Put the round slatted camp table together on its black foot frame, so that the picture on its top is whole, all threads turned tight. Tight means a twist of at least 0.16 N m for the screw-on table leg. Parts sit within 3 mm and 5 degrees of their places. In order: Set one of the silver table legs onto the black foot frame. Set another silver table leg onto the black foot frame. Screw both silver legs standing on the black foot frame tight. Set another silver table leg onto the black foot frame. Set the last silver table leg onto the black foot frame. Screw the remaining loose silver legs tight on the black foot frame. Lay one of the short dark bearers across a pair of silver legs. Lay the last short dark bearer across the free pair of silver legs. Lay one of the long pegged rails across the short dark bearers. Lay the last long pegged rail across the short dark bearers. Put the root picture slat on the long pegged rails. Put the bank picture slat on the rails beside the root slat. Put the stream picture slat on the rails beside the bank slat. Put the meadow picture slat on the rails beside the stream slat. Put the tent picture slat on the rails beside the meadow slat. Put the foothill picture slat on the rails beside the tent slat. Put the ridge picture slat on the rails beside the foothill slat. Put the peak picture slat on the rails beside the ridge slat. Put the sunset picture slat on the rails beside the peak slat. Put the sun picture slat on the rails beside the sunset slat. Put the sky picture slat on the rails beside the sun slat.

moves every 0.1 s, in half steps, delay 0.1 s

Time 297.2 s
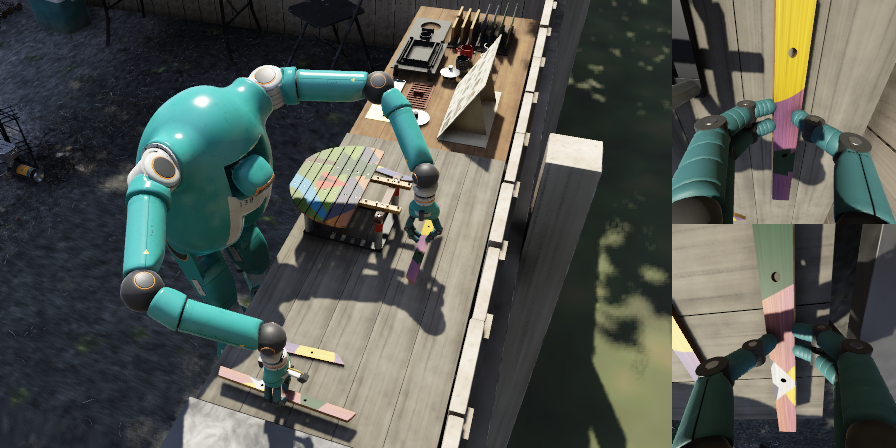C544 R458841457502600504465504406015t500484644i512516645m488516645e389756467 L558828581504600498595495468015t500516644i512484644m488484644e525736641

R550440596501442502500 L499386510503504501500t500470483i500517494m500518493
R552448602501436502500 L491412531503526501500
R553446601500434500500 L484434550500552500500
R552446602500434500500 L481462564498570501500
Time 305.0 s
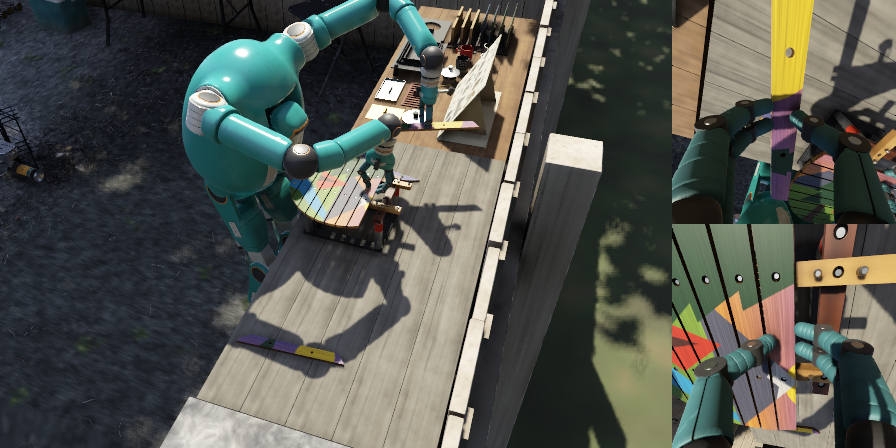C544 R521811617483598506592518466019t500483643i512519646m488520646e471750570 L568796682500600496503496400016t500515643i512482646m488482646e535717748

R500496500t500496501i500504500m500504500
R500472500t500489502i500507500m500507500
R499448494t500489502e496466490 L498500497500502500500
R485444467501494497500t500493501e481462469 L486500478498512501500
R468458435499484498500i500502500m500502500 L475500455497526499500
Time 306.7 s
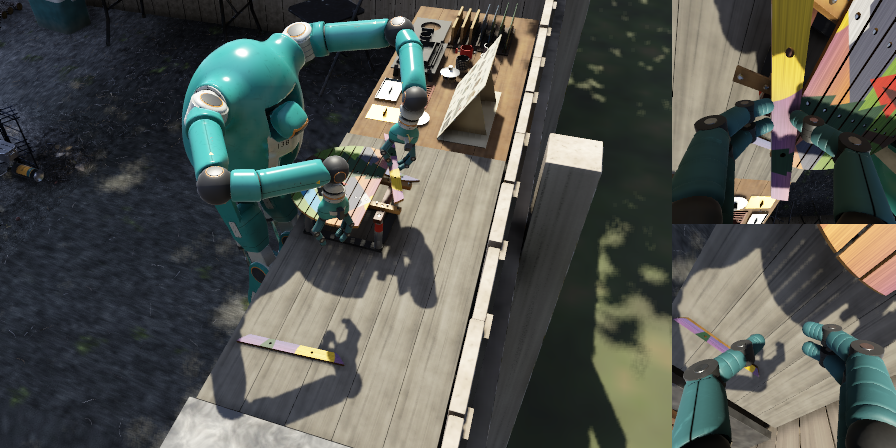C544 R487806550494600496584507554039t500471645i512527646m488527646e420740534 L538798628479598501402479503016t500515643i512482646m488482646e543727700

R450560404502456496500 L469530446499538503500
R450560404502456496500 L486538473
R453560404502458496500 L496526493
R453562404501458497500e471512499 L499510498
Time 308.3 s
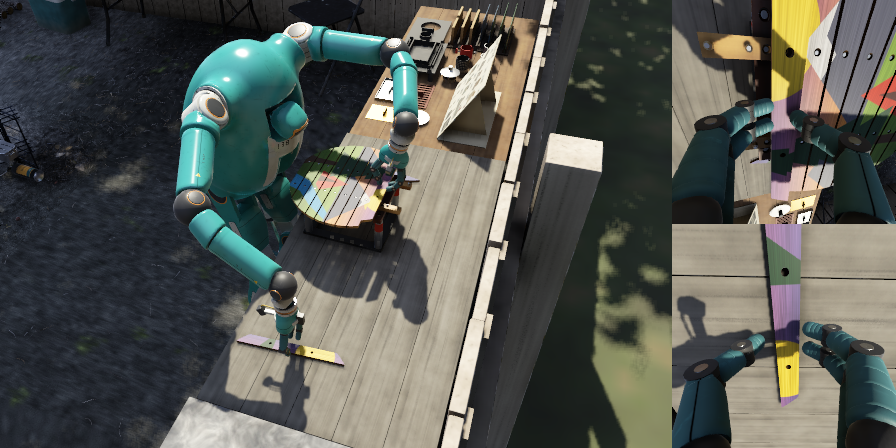C544 R460846496500600500526500597039t500471645i512527646m488527646e404757534 L531806615478597508408477532016t500515643i512482646m488482646e539734683

R498506504497502502500 L498508497506504499500
R497510507495502503500 L498508497506502499500
R498510504494500501500 L500508500
R499508503 L498510501
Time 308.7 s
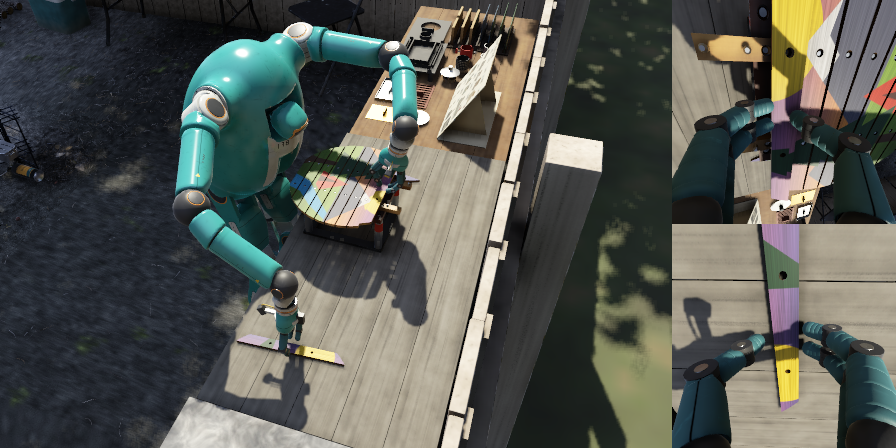C544 R459848496499600497526503596039t500471645i512527646m488527646e404757534 L530807615479597512409476533016t500515643i512482646m488482646e538735680

R499508503 L498510501
R498510501 L500510500
R499510498 L500510500
R500510500 L500510500
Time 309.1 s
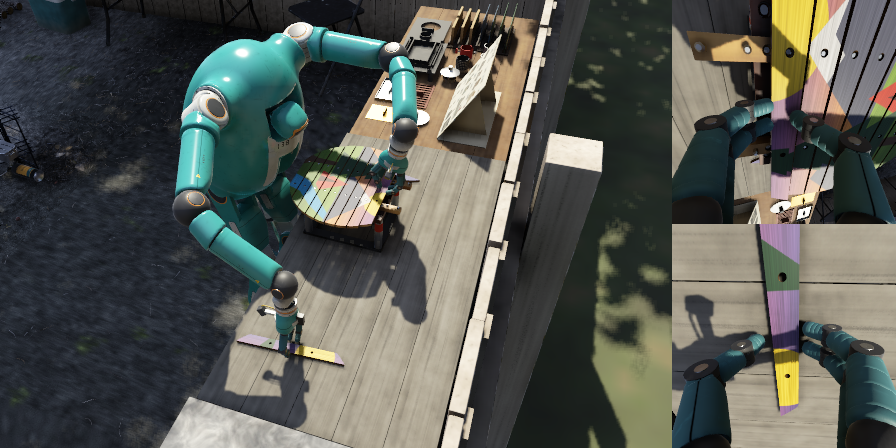C544 R459850496499600496526504596039t500471645i512527646m488527646e404757534 L530809615479597512409476532016t500515643i512482646m488482646e538736680

R501510502 L500508500
L500506500
hold
hold
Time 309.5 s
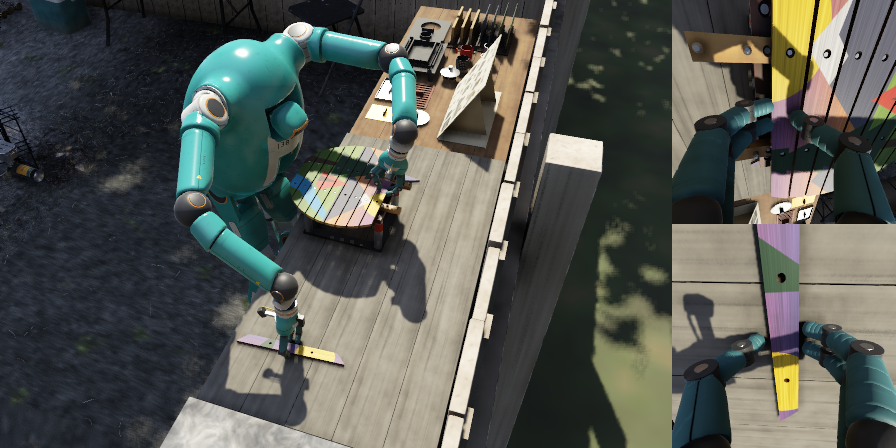C544 R459851497499600496526504596038t500471645i512527646m488527646e404759534 L530810615479597512409476533016t500515643i512482646m488482646e538737680

L500500500i500518494m500521491
Ri500501500
hold
Ri500501501
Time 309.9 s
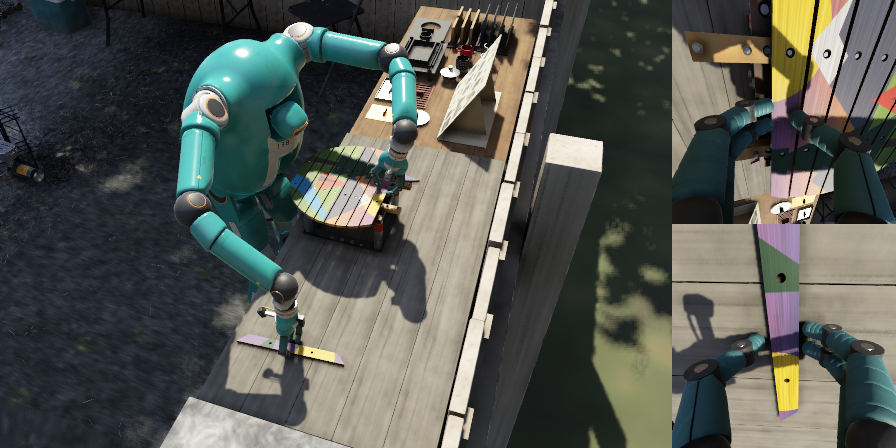C544 R459851497499600496526504596039t500471645i512527646m488527646e404759534 L530810615479597512409476533016t500515643i512482646m488482646e538737680

Ri500501501
hold
Rt500504500i500495500m500496500 Lt500484492i500509497m500511496
L501500502t500501500i500501500m500501500
Rt500504500i500495500m500496500 Lt500502500i500499500m500499500
Rt500504500i500495500m500496500 L500500500t500502500i500498500m500498500
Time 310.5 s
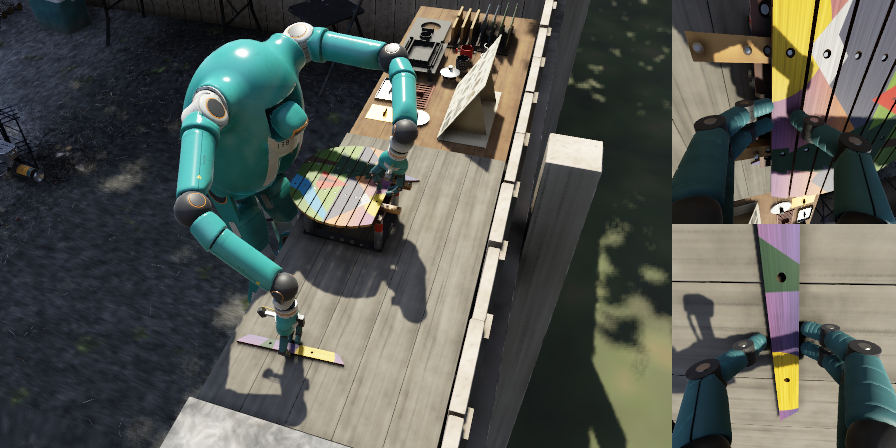C544 R459851497499600496526504596033t500474645i512524647m488525646e404759534 L531810615479597512409476533017t500515643i512482646m488482646e538737680

Rt500504500i500495500m500496500 Li500498500m500498500
Rt500504500i500495500m500496500 Lt500501500
Rt500499500i500499500m500496500
R500502500t500511496i500491497m500492498
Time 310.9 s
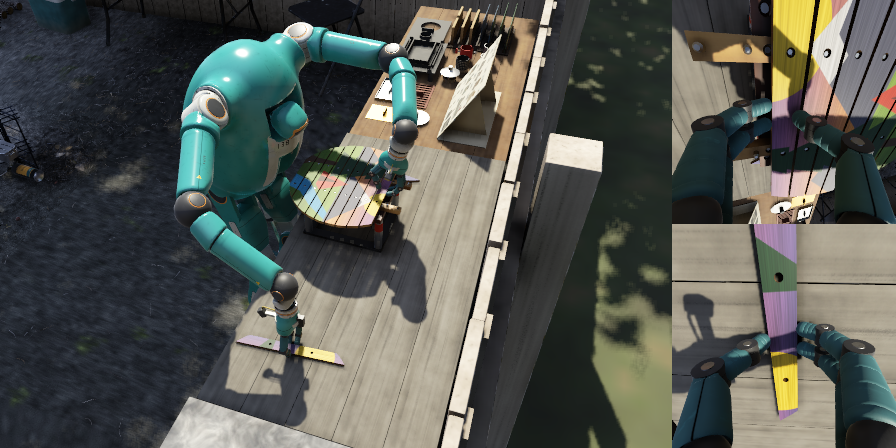C544 R459851497499600496526504596027t500477646i512521647m488521647e404759534 L530810615479597512409476533021t500517643i512479646m488479646e538737680

Rt500524490i500482493m500483494 Lt500502501
R500504500t500533483i500475489m500476490 Lt500504501i500499500m500499500
R498504501t500529485 Lt500504501
R498508501501500502500t500527485i500477490m500478490 Lt500504501
Rt500528485
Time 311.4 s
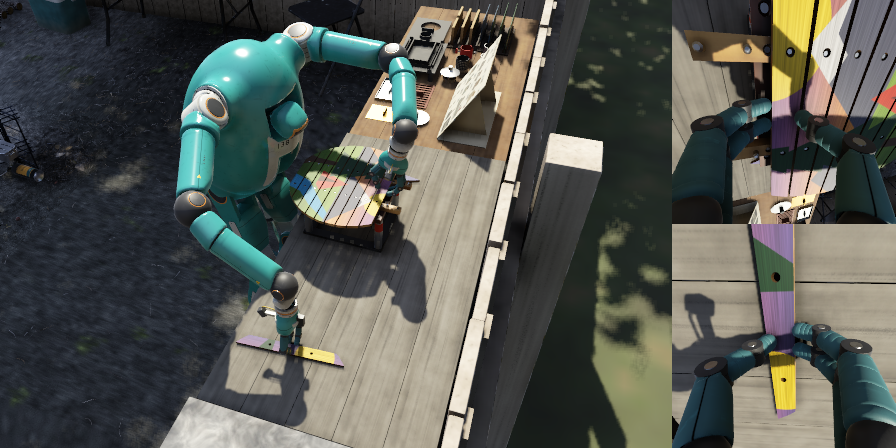C544 R459851497499600495526505596015t500483643i512516645m488516645e404758534 L530810615479597512409476533024t500520644i512479646m488479646e538737680

Rm500479491 Lt500502501
L500496500t500507501i500495500m500495500
L500472500t500509501i500494500m500494500
R498502501 L501446502500498500500t500506500
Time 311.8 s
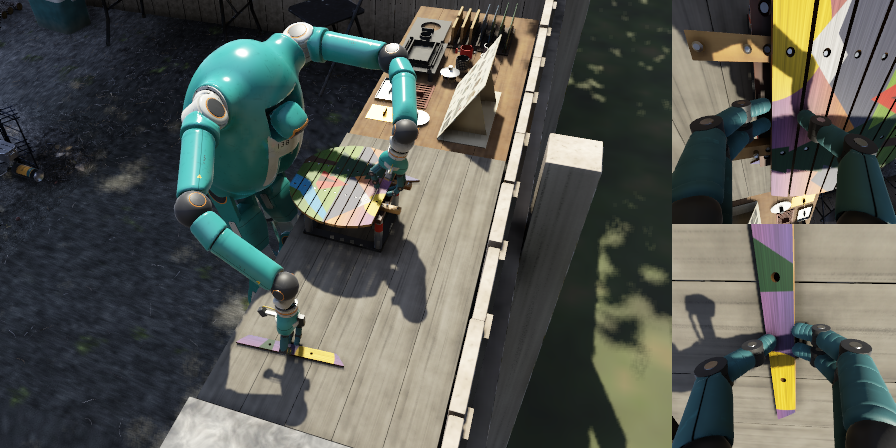C544 R459851497499600495526505596015t500483643i512516645m488516645e405758534 L530810615479597512409476533029t500524645i512478646m488478646e538737680

R499478503 L503446520499482498500t500502500
R502448508500502500500 L504464542499460498500t500499500
R519420528500506500500 L505480551499438498500
R537410552500510500500 L504494549500422496500
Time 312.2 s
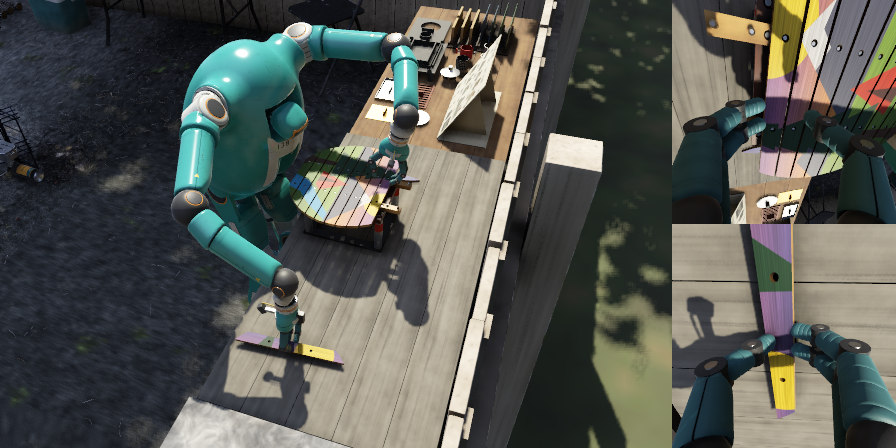C544 R460846497499600496527505596015t500483644i512515645m488515645e403755533 L531800619478597508404477519039t500529645i512473646m488473646e541730688

R551418572498522501500t500529484i500480492m500481492 L505502546501414495500e513474574
R557430582497534502500 L504502545502414496500e508472570
R560434587497540502500 L504500545502414496500e503474566
R561434589498542504500 L505502546502414496500e498474562
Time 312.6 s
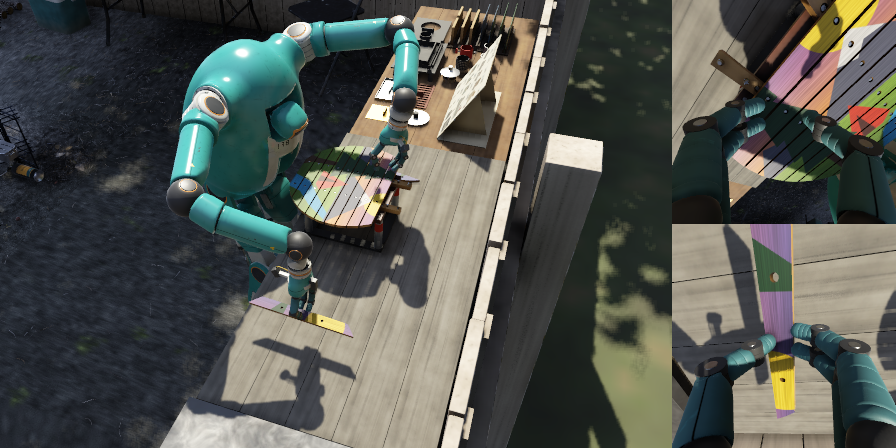C544 R470828512497600494542507591015t500483644i512515645m488515645e403747533 L532799630481598495411480459039t500528645i512473646m488473646e544725705

R563432591498542504500 L504500545502414496500e495472557
R563434591498542504500 L504502545503414498500e494476548
R562434589498542504500 L504502545506414499500e494478544
R562436589498542504500 L504500545506414499500e491478538
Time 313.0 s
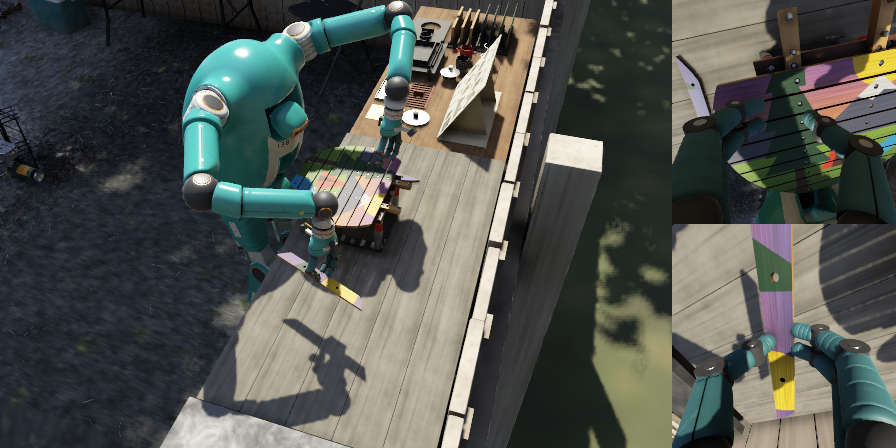C544 R483813532493599492568511573015t500483644i512515645m488515645e415744533 L533799639490599486454483413039t500528645i512473646m488473646e543719718

R564446592498542504500 L504502545506414499500e490480534
R568460596499544506500 L504502545506414499500e492482529
R571480600499548505500e599502540 L503504543504414500500e492486526
R572492602499548505500t500530483e599502550 L504500542504414500500
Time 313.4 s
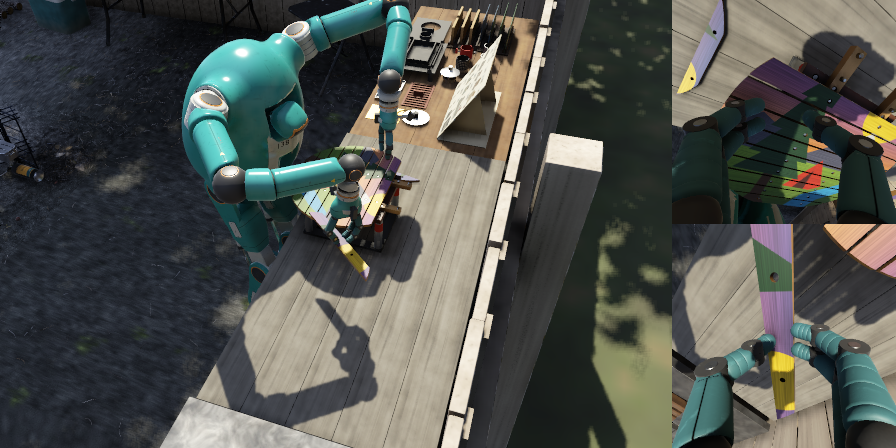C544 R498801552487599493587515547015t500483644i512515645m488515645e434742538 L533800649500599487517487402039t500528645i512473646m488473646e541714726

R572494602499548505500 L504498542505414501500
R571502604499548505500 L503502543507414503500
R573500603499548505500 L504502545505414504500
R573500603500548504500 L506500544504414502500
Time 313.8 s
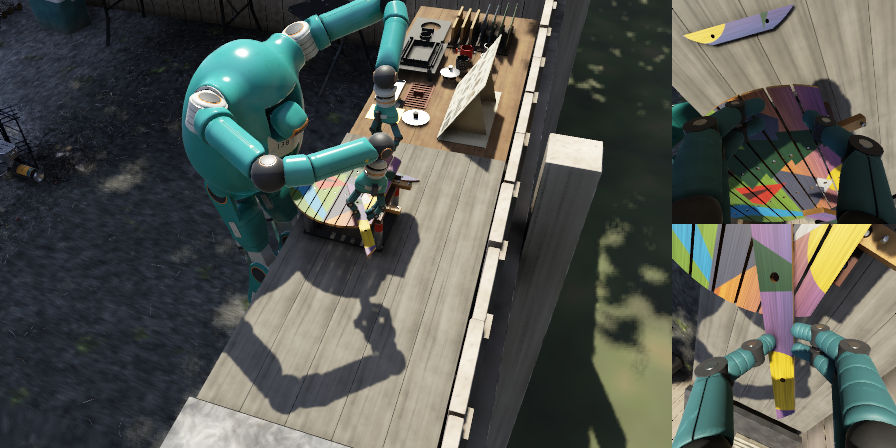C544 R514800575481598498597519512015t500483644i512515645m488515645e455743551 L534800659506600492573490432039t500528645i512473646m488473646e539712731

R572498602500548504500 L504502542504414502500e492492526
R570500603502546503500 L504502542503414505500e490492522
R567506598501536502500 L504500545501414506500
R557516582500524500500 L504500545500414504500
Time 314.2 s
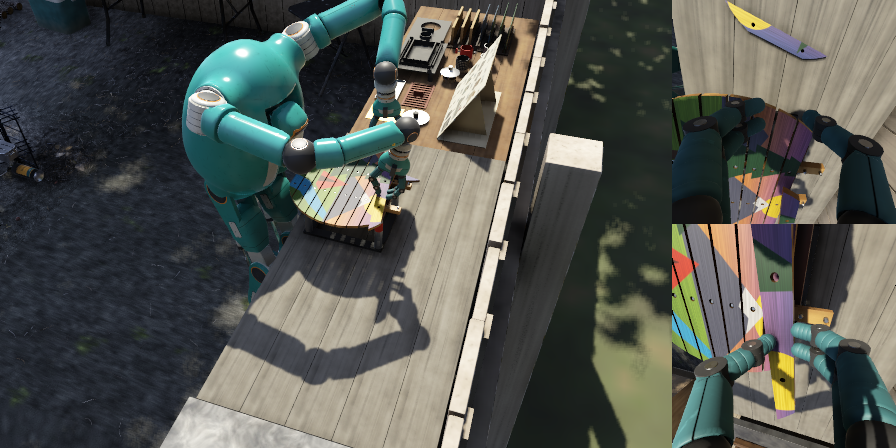C544 R530800598477597506594524477015t500483644i512515645m488515645e473744572 L535800669506600499599494492039t500528645i512473646m488473646e537711737

R537532552500512500500 L506502544500414504500
R515542517 L504502542500416504500
R503530501 L504506542499414503500e482498539
L504518542499418503500
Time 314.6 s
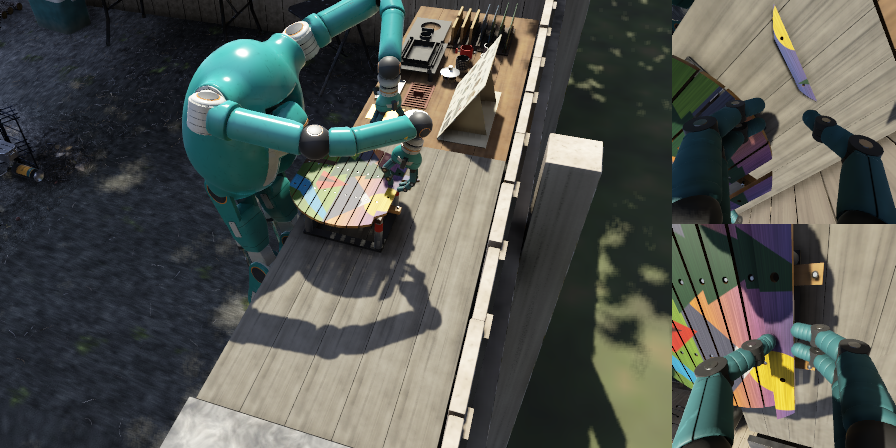C544 R538806611477597509591525466015t500483644i512515645m488515645e480747587 L536800679502600501584498554039t500528645i512473646m488473646e534712746

R500500500499500498500m500482493 L504552542499440503500
L503592540499466503500
L502614527498484501500
L500622512e530548465
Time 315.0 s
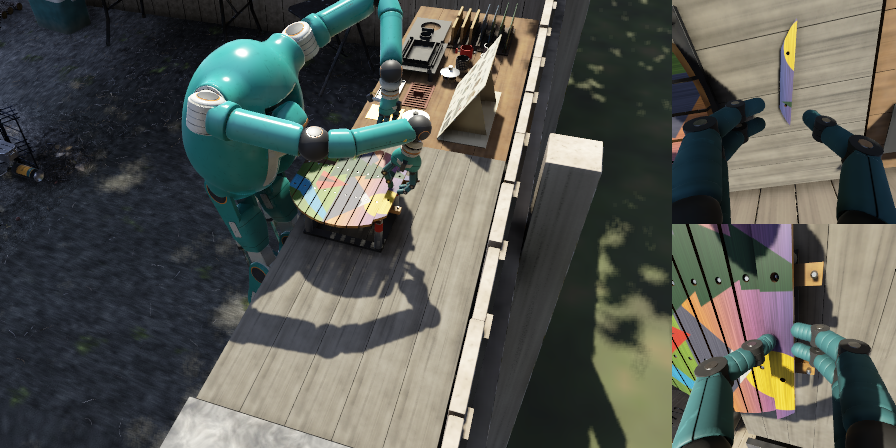C544 R538807611477597509591524466015t500483644i512515645m488515645e479748587 L537812688500600500551500586039t500528645i512473646m488473646e533716752

L499618503
L500610500
L498588501
L500560500
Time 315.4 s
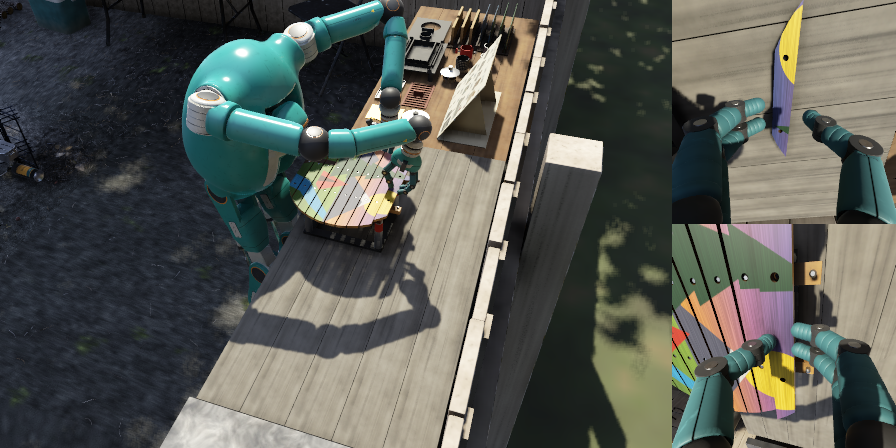C544 R538807610477597509591524466015t500483644i512515645m488515645e479748587 L537838689499600500549500587039t500528645i512473646m488473646e539729743

L499530498
hold
hold
hold
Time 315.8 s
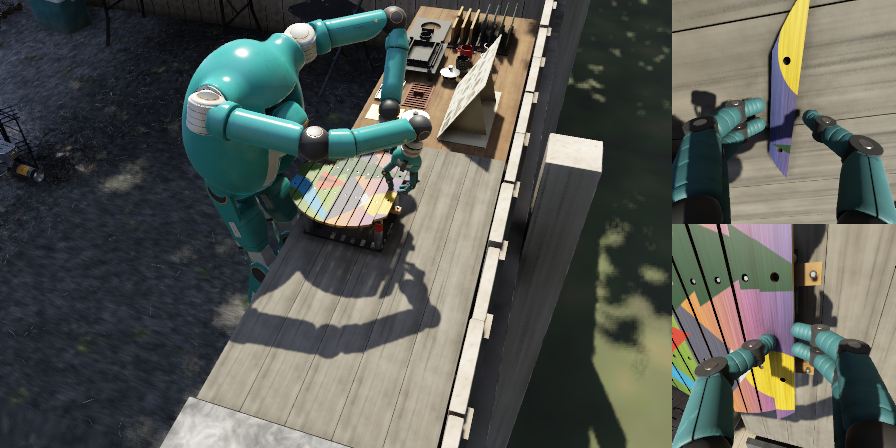C544 R538807610477597509591524466015t500483644i512515645m488515645e479748587 L537846689500600500549500587039t500528645i512473646m488473646e541734741

R500502500t500530482
R497504502499498498500 L503502498502502499500e504496488
R495504503 L507506496503502498500
R496506500 L506508494504502495500
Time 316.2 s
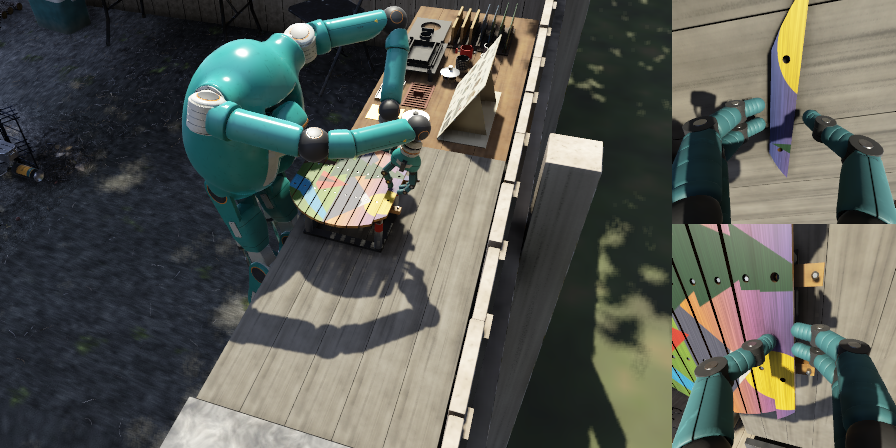C544 R538808611478597508591523467015t500483644i512515645m488515645e479748586 L537847689500600501550499586039t500528645i512473646m488473646e541734740

R498506501e497496495 L504508495504502495500e503514493
R498510501 L502510499e501518502
R500508500 L503510501e499516503
R500510500 L502508499e500512500
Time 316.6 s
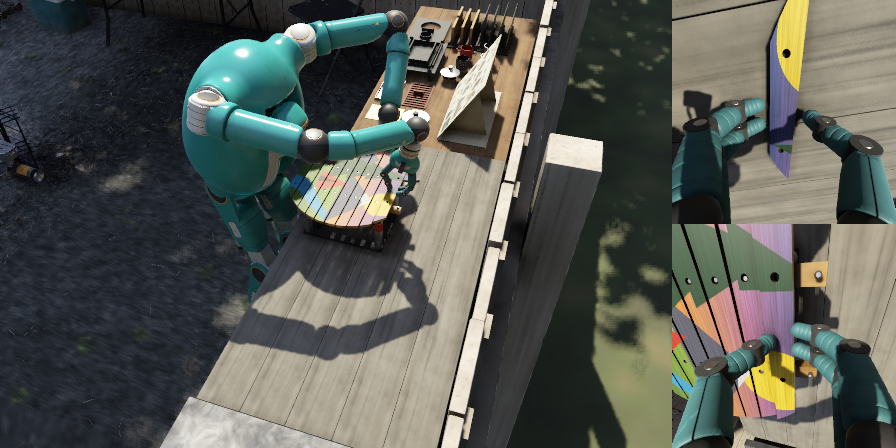C544 R537810611478597508591523467015t500483644i512515645m488515645e479748585 L538849688502600503551496586039t500528645i512473646m488473646e542737738

R500510500 L500510500e501510497
R498510501 L500512500e501510497
R498508501 L500508500
R498506501 L500504500
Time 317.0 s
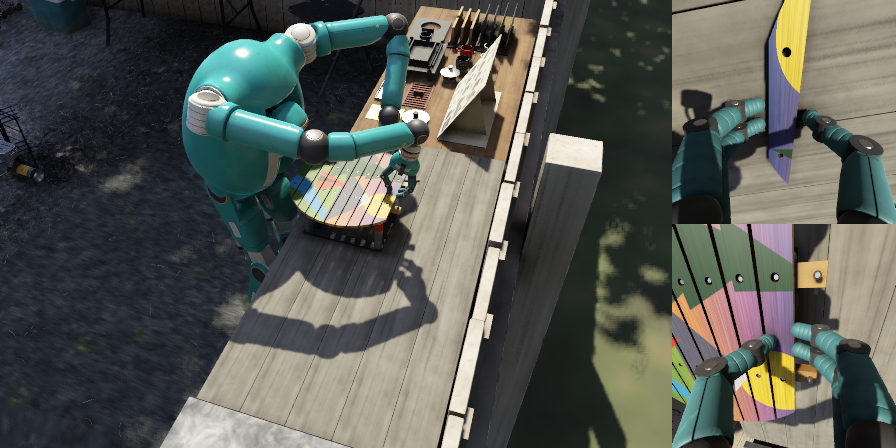C544 R537811611478597508591523467015t500483644i512515645m488515645e479749585 L539851688503600503551496586039t500528645i512473646m488473646e542739738

R500500500 L500500500
Li500500501
Lm500500501
hold
hold
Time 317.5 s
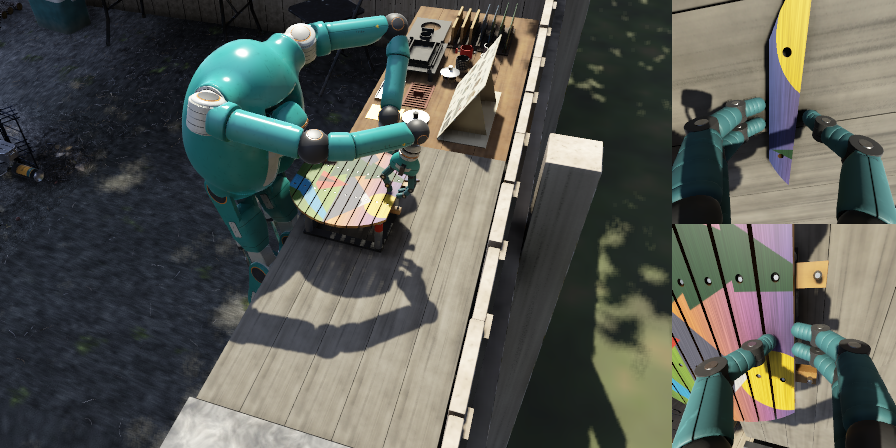C544 R537811611478597508591523467015t500483644i512515645m488515645e479749586 L539851688502600503551496586038t500528645i512473647m488473647e542739738

hold
Rt500528484i500482493m500484494 L498502501503502501500t500498500i500502500m500502500
R500498500t500514494i500492497m500493498 L497504502t500495500i500506500m500506500
Rt500499500i500500501m500500501 Lt500495500
Rt500498500i500501500m500502500 Lt500495500i500506500m500505500
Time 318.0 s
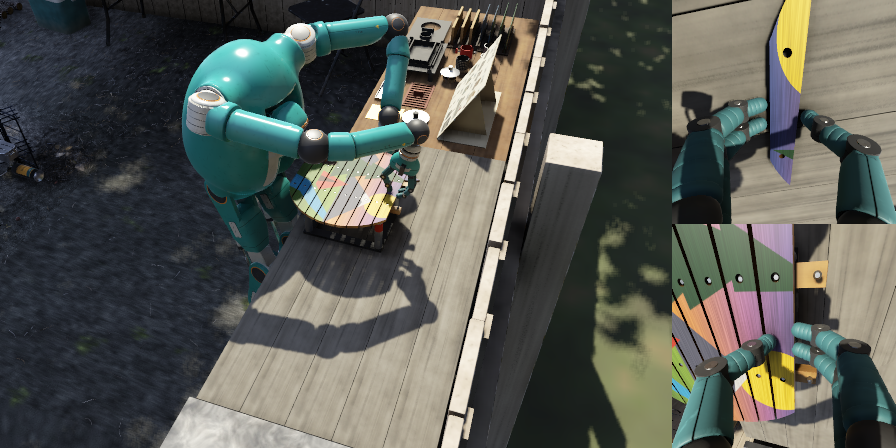C544 R537811611478597508591523467016t500483644i512516646m488516646e479749586 L538851688502600504552496585033t500525645i512476647m488475647e542739737

Rt500497500i500502500m500502500 L499504503t500495500i500506500m500505500
Lt500498500i500502500m500505500
Rt500499500 Lt500501500i500501500m500502500
Rt500501500 Lt500487496i500510497m500509497
Lt500474489i500519493m500518493
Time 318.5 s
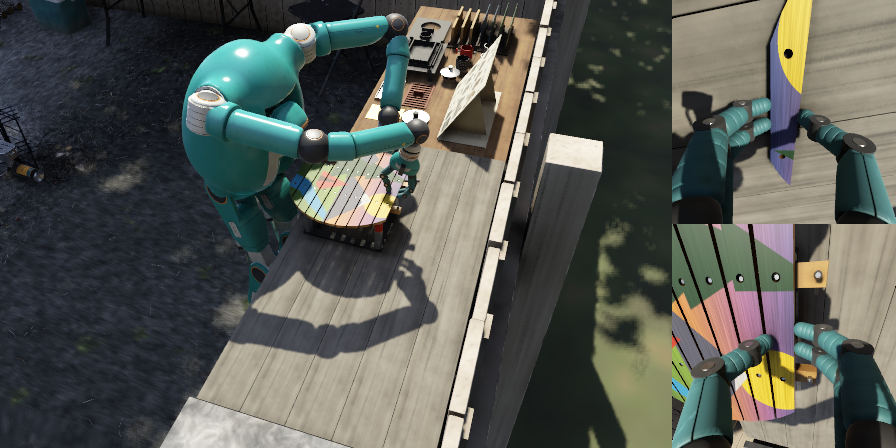C544 R537811611478597508591523467021t500480644i512518646m488518646e479749586 L538851688502600504552496586027t500523646i512479647m488479647e542739737

Lt500466482i500526488m500525489
R500498500 Lt500468483i500526488m500525489
Li500524490m500523490
R503498501 Lm500522491
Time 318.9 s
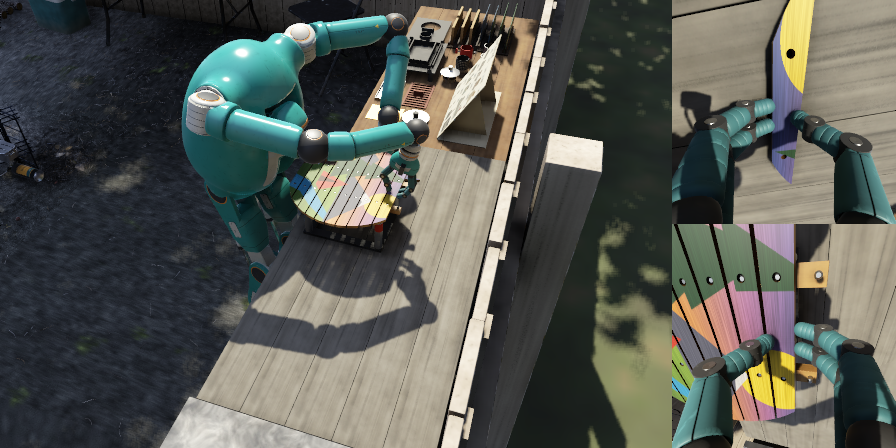C544 R537811611478597508591523467020t500481644i512519646m488518646e479749586 L538850688503600504552495586015t500515643i512483645m488483645e542739737

hold
Ri500501500m500501500
R500500500t500498501i500502500m500502500
R499484498t500497501i500503500m500503500 L498492501
R498458497t500497501 L498466501
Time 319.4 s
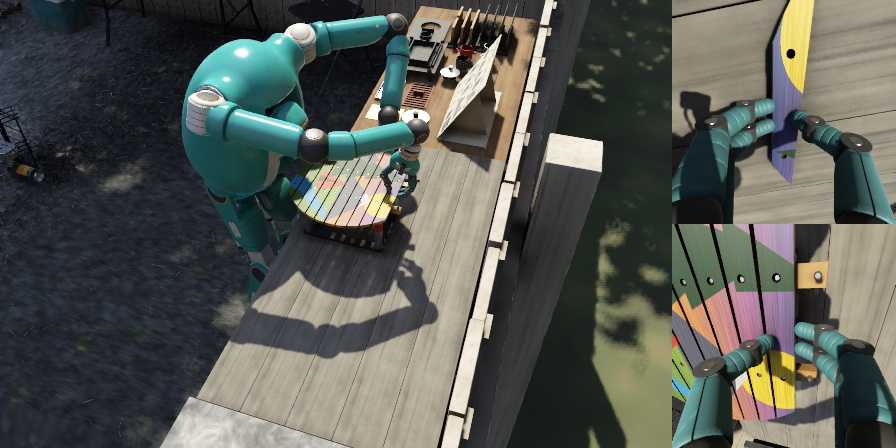C544 R537811611478597508591523467021t500481644i512519646m488519646e479749586 L538850688503600505552495585015t500516643i512483645m488483645e543739737

R482442485498500497500t500497501i500502501m500502501 L502432499
R450448465499500494500 L500408500t500471484i500521492m500520492
R429464445498500492500 L499396498e479436534
R413482431495500489500 L501384497e474434535
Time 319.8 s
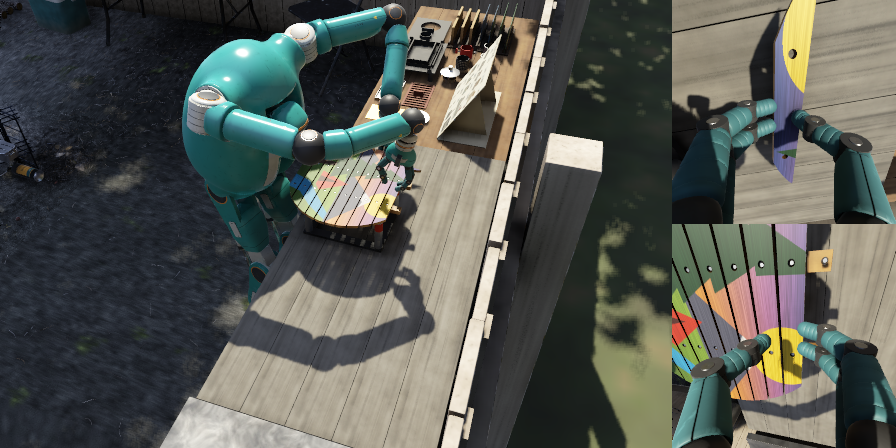C544 R532800607481598507592520467027t500478645i512522647m488522647e475745575 L538837688502600504552495586015t500517644i512485645m488485645e540731743

R404494427496500486500e404498385 L501378495e471440534
R400502425497500488500e392498397 L501382483503506501500e478450518
R400496425497500488500e387492412 L503394467502520499500t500470482i500520491m500519492e487456498
R403500426495500489500 L503428458502550499500e501472478
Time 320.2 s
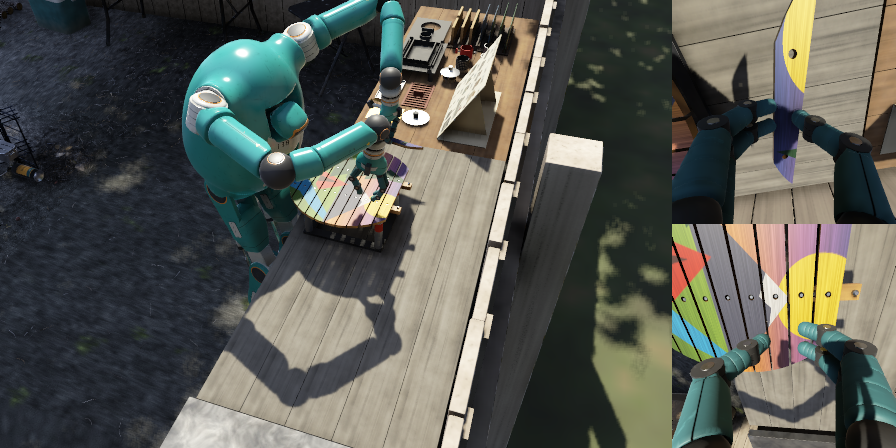C544 R512797591492600503594509466028t500477645i512522647m488522647e454744551 L538811686503600504553495585015t500517644i512485645m488485645e534718750

R414502433495498489500 L504460453503574498500e511484465
R435500451498498492500 L506482452503584498500e515492460
R457498468 L506494452502586499500e515500460
R481500484 L505500455502586499500e514500461
